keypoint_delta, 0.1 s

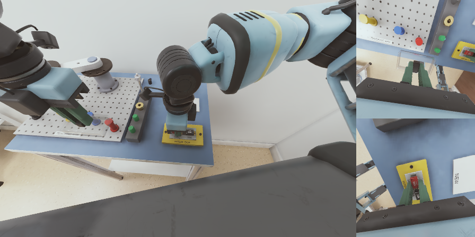R 1 340 186, 1 100 -1, 8 1 100, 16. L -225 230 153, 0 100 0, 100 0 -8, 15. Base. Head -11 56. Camera 376, 0 83 56, 100 0 0

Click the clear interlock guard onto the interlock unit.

R500506500501500516499500484 L500500500485499501515500499 B500500500 E501500
